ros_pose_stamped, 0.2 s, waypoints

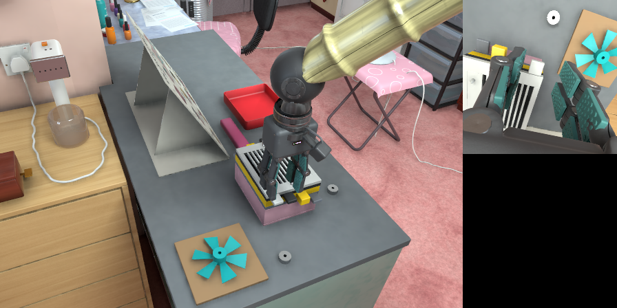R 643 -73 161, 0 1 -100, 39 92 1, 45. Base. Camera 331 394 705, 52 -55 -65, -71 -70 2
pose: {position: {x: 0.6425, y: -0.0734, z: 0.1612}, orientation: {x: 0.201, y: 0.980, z: 0.005, w: 0.000}}
gripper: {position: 0.0452}
base: {forward: 0.0000, left: 0.0000, turn_left: 0.000}

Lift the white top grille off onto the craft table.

pose: {position: {x: 0.6425, y: -0.0734, z: 0.1312}, orientation: {x: 0.199, y: 0.980, z: 0.004, w: 0.001}}
gripper: {position: 0.0373}
base: {forward: -0.0008, left: 0.0000, turn_left: 0.000}
